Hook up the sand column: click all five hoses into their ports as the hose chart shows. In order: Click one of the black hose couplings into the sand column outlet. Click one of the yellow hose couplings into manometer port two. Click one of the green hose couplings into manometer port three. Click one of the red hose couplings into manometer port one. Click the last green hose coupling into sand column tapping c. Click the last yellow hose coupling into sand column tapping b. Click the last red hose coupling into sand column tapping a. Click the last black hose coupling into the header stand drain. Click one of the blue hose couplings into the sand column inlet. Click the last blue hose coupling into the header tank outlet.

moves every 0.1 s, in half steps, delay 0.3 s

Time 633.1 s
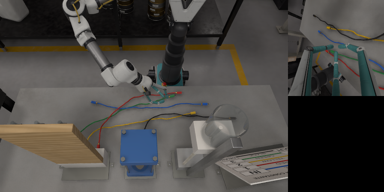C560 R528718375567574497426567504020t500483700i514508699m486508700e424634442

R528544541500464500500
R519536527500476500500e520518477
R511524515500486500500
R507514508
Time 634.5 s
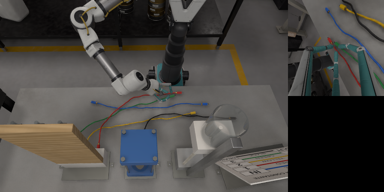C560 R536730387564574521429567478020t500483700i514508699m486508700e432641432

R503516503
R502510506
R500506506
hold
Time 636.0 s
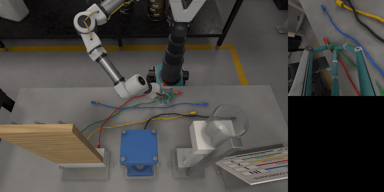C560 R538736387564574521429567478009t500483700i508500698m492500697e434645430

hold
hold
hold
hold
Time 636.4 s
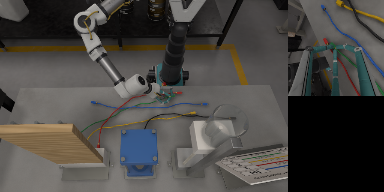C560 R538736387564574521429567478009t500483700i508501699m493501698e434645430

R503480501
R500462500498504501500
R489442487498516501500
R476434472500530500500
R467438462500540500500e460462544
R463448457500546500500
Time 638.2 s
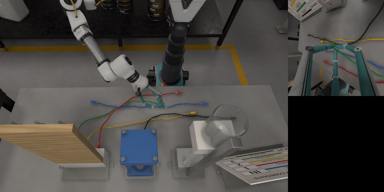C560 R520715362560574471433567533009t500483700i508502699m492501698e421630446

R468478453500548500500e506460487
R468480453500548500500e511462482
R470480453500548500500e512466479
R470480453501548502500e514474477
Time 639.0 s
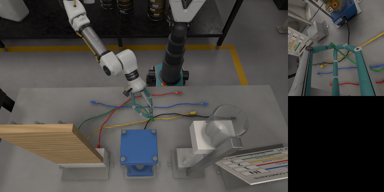C560 R507709344536574444460567563009t500483700i508502699m493502698e424617442

R475490435498550501500
R483500428498546501500
R491504438500538500500e541504445
R496504455501526502500e533502458
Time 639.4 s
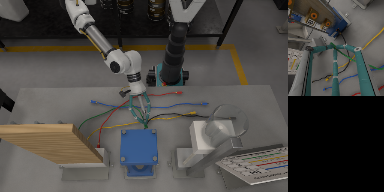C560 R500706335519575436479567572009t500483700i508502699m493502698e427616437

R499500477e523498474
R501500489499508503500
hold
hold
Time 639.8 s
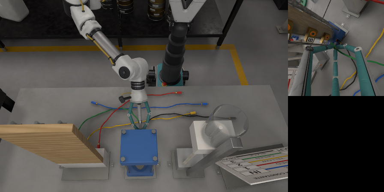C560 R497707324504575434496566575009t500483700i508502699m493502698e434616427

hold
R503498501
hold
hold
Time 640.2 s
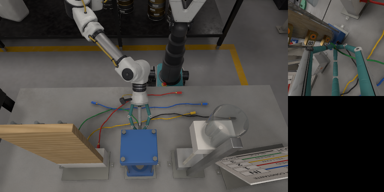C560 R496707322501574433498567574009t500483700i508502699m493502698e435616425

R500496494504500499500
R500494485506500498500
R497492478508500499500
R499494477508500499500
R501496483
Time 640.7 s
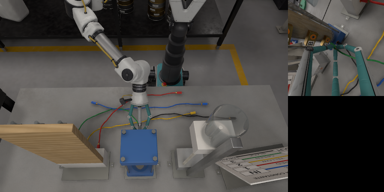C560 R496707321501575434498566575009t500483700i508502699m493502698e436616425

R505502488
R506504492
R506506494
R506504494
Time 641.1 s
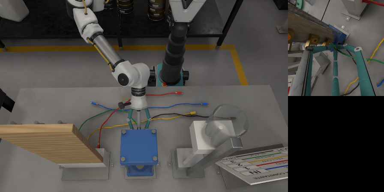C560 R496707318502578437498563578009t500483700i508502699m493502698e438616423

R504504494
R503494489
R500484485
R498480482
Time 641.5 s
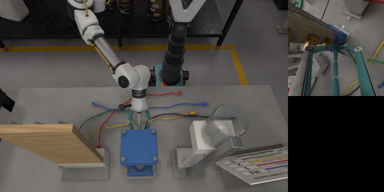C560 R496708317502578437498563578009t500483700i508503699m493503698e439616422

R498484482
R501490485
hold
R503494491
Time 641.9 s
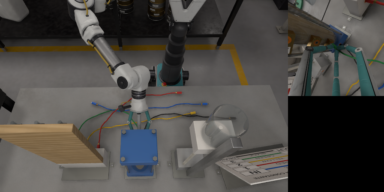C560 R496707315502578438498562578012t500483700i508507699m493507699e439616421

hold
hold
R505492490
R508490487
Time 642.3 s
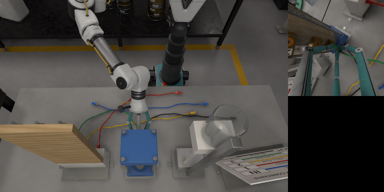C560 R496707314501578438499562578013t500483700i508508699m493509699e440616421

R509488482
R507486477
R504484473i486489495
R504484473i486487494m513489495
R503488476i486488495m513489495e508494493
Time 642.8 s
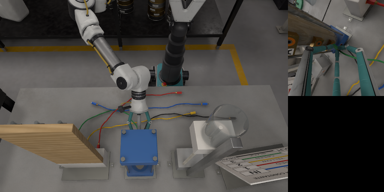C560 R496706314501578438498562578014t500483700i508509699m493510699e440616420

R504492480e506500494
R503496482e503500497
R503500484
R503502495
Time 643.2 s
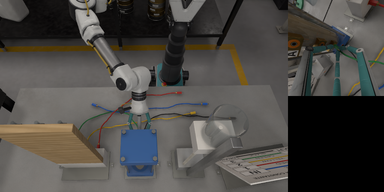C560 R496705312501579439498561579018t500483700i508512700m493513699e442615419

R502506508
R501508516
R502510520
R502506518
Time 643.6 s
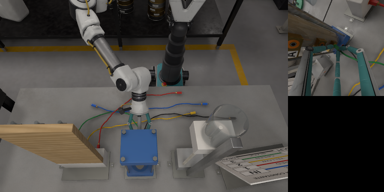C560 R496705312501579438498562579017t500483700i508512700m493512699e441615419

Ri487496495m513497495
Ri487499496m513500496
Ri487501496m512502496
hold
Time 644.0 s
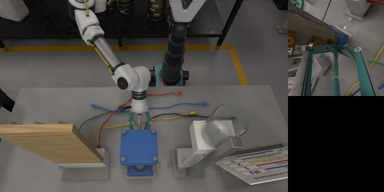C560 R496707315502578437498563578009t500483700i508502699m493502699e440616421

hold
Ri507507500m491507501
R502496506i508508500m489508501
R502490506i510508500m488508502
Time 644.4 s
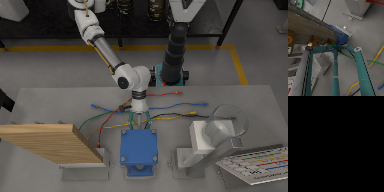C560 R496707315502578437498563578009t500483700i508502699m493502699e439616421

R501482504i504502501m496501501
R502462514i499499500m501498500
R505446528500496500500i497497500m503497500
R519444546500484500500i498498500e471478534
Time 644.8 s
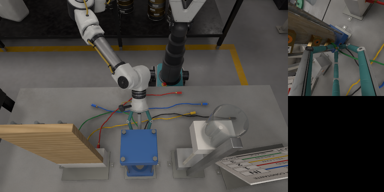C560 R496707315502578437498563578025t500483700i516511699m483511700e439615421

R538458559500468500500e467486542
R552482559500458500500e471498534
R559506553498452501500e477510526
R560518542497450499500
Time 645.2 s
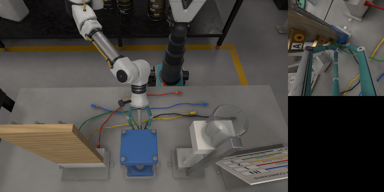C560 R498699320505578437495563578020t500483700i514508700m486508700e435612426

R561522539497450499500
R560524537499450498500
R560526537499450498500
R560526535499450498500
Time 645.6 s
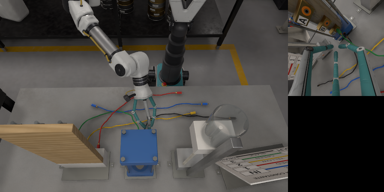C560 R508700328521577440474563573020t500483700i514508700m486508700e432613430

R560526535497450499500
R562524535497450499500
R562524535497450499500
R563524534497450497500
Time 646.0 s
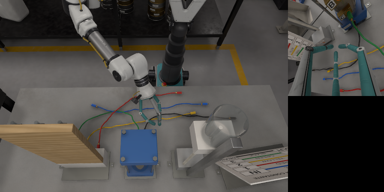C560 R518704334536577448457563564020t500483700i514508700m486508700e432617430

R563526534499450496500
R564526536499450496500
R563524534499450496500
R563524534497450499500
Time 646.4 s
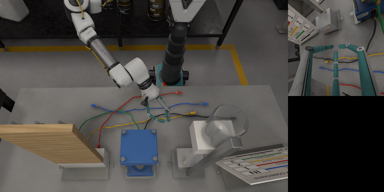C560 R528708340549577459441564549020t500483700i514508700m486508700e432624429

R565524534497450499500
R565524534497450499500
R565526534499450498500e542542466
R565526532499450498500e547540464
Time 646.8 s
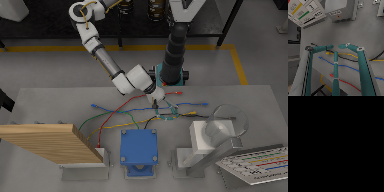C560 R539713347560576475431565530020t500483700i514508700m486508700e435633426

R565528532499450498500e553540462
R565540534499452498500e561546460
R563552532499454498500e564548463
R550550524499464498500
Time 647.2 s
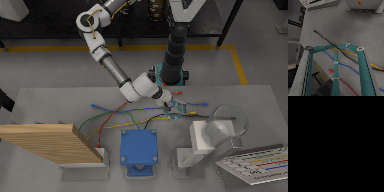C560 R552718354566575495425566506020t500483700i514508700m486508700e445642418

R535540516499476498500
R518524511500488500500
R509514508500494500500
hold
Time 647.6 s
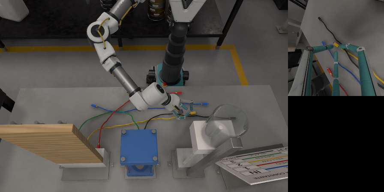C560 R561726359566574511427567488020t500483700i514508700m486508700e454649413

hold
hold
hold
hold
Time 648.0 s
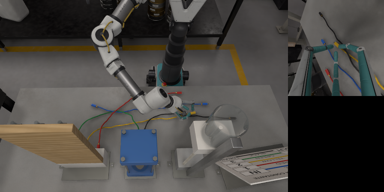C560 R563729360566574514428567484020t500483700i514508700m486508700e455650412

R507500508t500495500i505503500m496503500
R511504515500502500500t500490500i509505500m492505500
R514510519
R511514515
R507518510t500499500
R504520507
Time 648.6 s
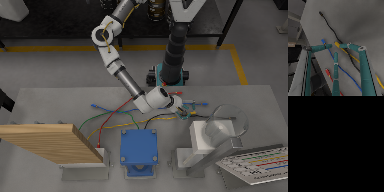C560 R564730362566574514428567485037t500475700i522513700m479512700e455650412

R503518503
R503512501
R504506492
R505502484
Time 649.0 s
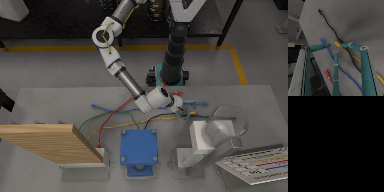C560 R564733363566574514428567485040t500474700i523513700m478513700e456652413

R509500474
R509500474
R507500481i502503501
hold
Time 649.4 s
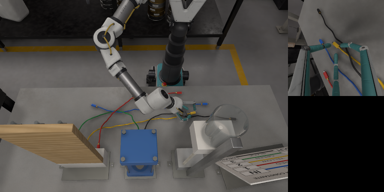C560 R565734361566574514428567485038t500474700i521511699m478513700e458653412

Ri503503501
Ri504504501
hold
Ri505505501
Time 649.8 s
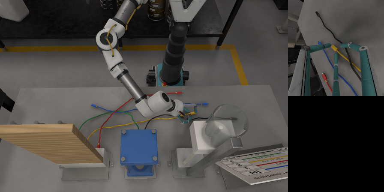C560 R565734358566574514428567485037t500474700i520511699m478513700e460654411

R501498504t500505500i497500501m505497500
R501496508i497499501
R500494513t500505500i496499501m505497500
R501494516t500505500i495498500m504497500
R502496512t500501499i498499499m502499499
R502502508t500512496i484491494m516491494
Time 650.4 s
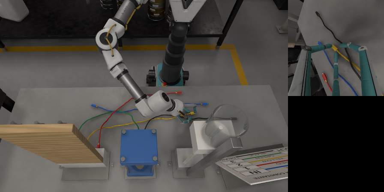C560 R565734359566574514428567485029t500479700i518510700m483510700e459653411

R501506504t500502500i498499500m501500500
R503508503t500509498i489494496m511494496
R503508503t500496502i506504503m493505503
R503510503i505504502
